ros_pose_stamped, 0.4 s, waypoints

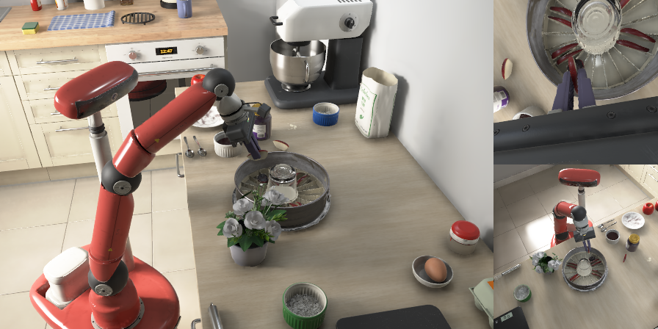R 378 319 1022, 29 28 -91, 43 -89 -14, 8. Camera 952 -533 1706, -47 67 -58, 82 57 -1
pose: {position: {x: 0.3780, y: 0.3195, z: 1.0216}, orientation: {x: -0.956, y: -0.207, z: -0.175, w: 0.109}}
gripper: {position: 0.0082}

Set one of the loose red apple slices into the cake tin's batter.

pose: {position: {x: 0.3935, y: 0.2573, z: 1.0180}, orientation: {x: -0.920, y: -0.363, z: -0.135, w: 0.058}}
gripper: {position: 0.0064}
